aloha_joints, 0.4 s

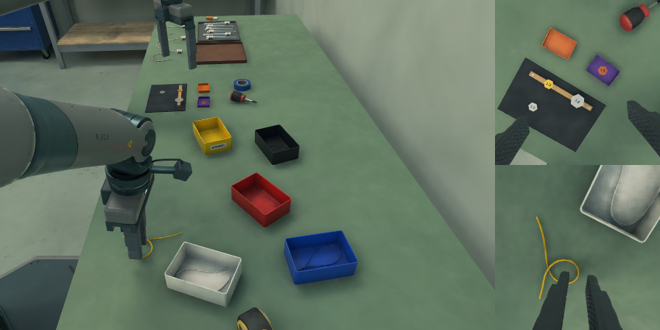R joints 29 118 -56 143 96 -57 76, 235 -476 37, -7 10 -99, -72 -69 -2, 22. L joints 97 7 -87 67 -85 97 -119, 691 -15 151, 0 0 -100, 0 -100 0, 128. Torso joints 620. Camera 67 -934 587, 56 55 -62, 70 -71 1
[1.697, 0.127, -1.514, 1.175, -1.484, 1.685, -2.084, 1.00, 0.509, 2.067, -0.970, 2.497, 1.668, -0.996, 1.323, 0.17, 0.620]

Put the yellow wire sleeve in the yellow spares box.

[1.697, 0.128, -1.514, 1.176, -1.484, 1.685, -2.084, 1.00, 0.479, 2.020, -1.010, 2.490, 1.578, -0.966, 1.372, 0.17, 0.620]
